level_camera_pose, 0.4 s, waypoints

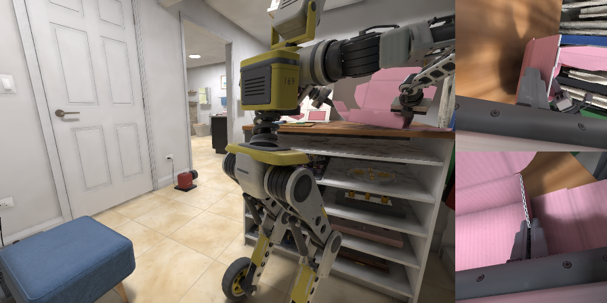R 787 71 856, 51 67 53, 63 12 -77, 3. L 600 4 1088, 81 52 -28, 37 -82 -44, 0. Base. Camera 957, -1 22 98, 100 2 0
R697518464551567553563512423003 L650501522581552472537418456000 B500500500

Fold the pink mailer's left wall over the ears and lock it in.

R696518465556568547564501423000 L658507517584550481538419456060
